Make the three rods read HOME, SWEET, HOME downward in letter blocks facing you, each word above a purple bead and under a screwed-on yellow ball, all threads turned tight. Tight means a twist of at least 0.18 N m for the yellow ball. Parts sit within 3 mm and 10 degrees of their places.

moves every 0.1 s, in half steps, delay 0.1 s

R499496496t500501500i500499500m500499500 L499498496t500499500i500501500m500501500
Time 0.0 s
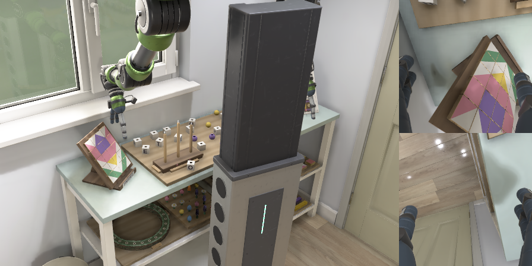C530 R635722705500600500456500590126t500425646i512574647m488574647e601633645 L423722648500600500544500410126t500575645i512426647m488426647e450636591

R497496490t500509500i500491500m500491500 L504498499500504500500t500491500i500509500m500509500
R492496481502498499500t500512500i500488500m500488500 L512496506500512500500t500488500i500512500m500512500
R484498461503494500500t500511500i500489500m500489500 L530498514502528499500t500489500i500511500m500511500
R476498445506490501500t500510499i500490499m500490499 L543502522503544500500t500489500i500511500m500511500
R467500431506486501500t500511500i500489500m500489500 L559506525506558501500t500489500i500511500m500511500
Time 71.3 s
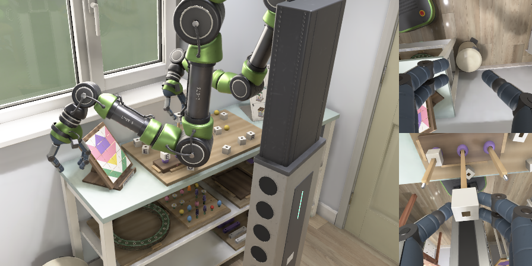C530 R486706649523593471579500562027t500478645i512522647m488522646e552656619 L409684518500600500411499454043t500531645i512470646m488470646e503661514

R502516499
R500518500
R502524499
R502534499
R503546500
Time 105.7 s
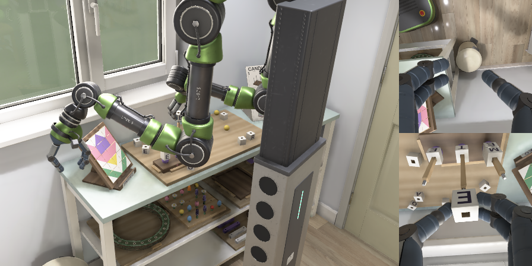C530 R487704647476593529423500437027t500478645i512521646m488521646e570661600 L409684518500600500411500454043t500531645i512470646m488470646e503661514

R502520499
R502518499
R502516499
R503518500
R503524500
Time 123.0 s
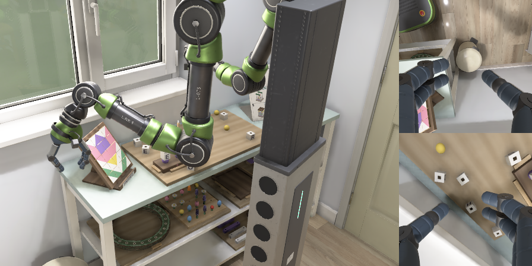C530 R501704713500600500504500400043t500469646i512529646m488529646e554655627 L409684518500600500411499454043t500531645i512470646m488470646e504661514

hold
R502500499 L502500499
R502506499e497506503 L502506499e498506501
R502518499e497518503 L502520499e498520501
R502534499e497536503 L502536499e498536501
R502548499e498546501 L502550499e500548500
R502562499e498552501 L502562499e503552500
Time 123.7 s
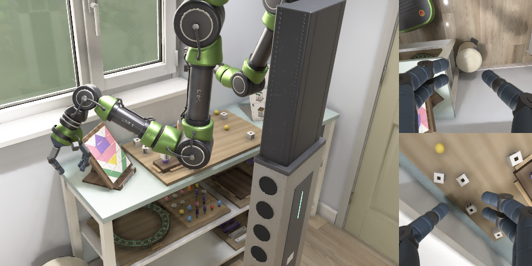C530 R501707713500600500505500400043t500469646i512529646m488529646e554657627 L409687518500600500411499454043t500531645i512470646m488470646e504664514

R502560499e498552501 L502560499e503552500
R502556499e498552501 L502556499e500552500
R502552499e498552501 L502552499e500552500
R502552499e498552501 L502552499e498552501
R502550499e498552501 L502550499e498552501
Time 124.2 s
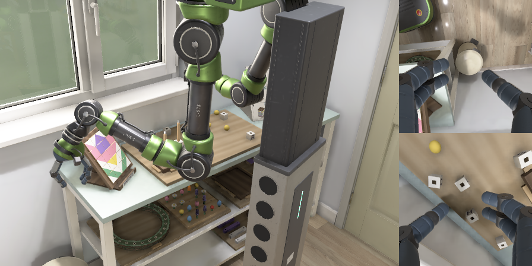C530 R501720713500600500505500400043t500469646i512529646m488529646e554669626 L409700518500600500411499454043t500531645i512470646m488470646e504675514

R502548499e497550503 L502548499e497552500
R502548499e498550501 L502548499e497552500
R502550499e498550501 L502550499e498552501
R502548499e498550501 L502550499e498552501
R502546499e498550501 L502546499e497552500
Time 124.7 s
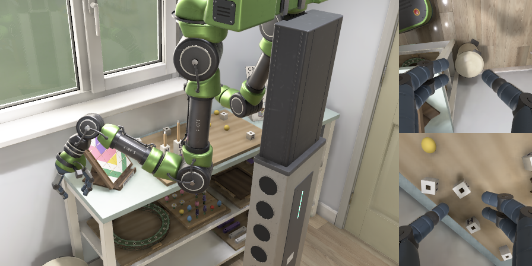C530 R501731713500600500505500400043t500469646i512529646m488529646e554680626 L409711518500600500411499454043t500531645i512470646m488470646e504686514

R502536499e497550503 L502538499e493552501
R502524499e497538503 L502524499e493538501
hold
hold
hold
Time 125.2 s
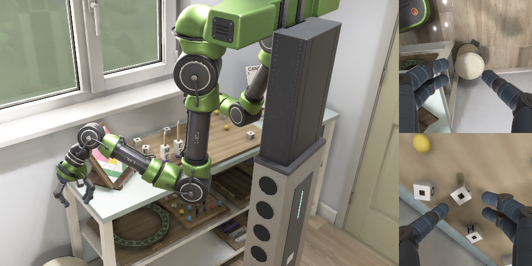C530 R501738713500600500505500400043t500469646i512529646m488529646e554689627 L409718518500600500411499454043t500531645i512470646m488470646e503696514

R503500503500502503500
R502500512501504507500
R503502526503510513500
R505508537504514520500
R506514549504518527500
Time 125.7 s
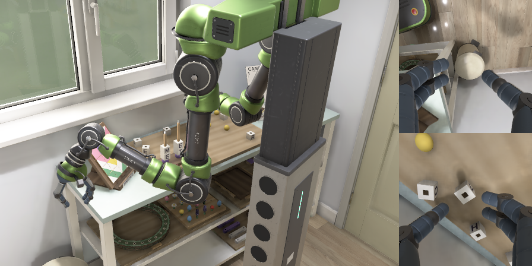C530 R501738716495600501501501400043t500469646i512529646m488529646e554689627 L409718518500600500411499454043t500531645i512470646m488470646e503695514

R507520556504520530500
R506524562504520533500
R506526562502520534500
R506530555502518532500
R505532545502516524500
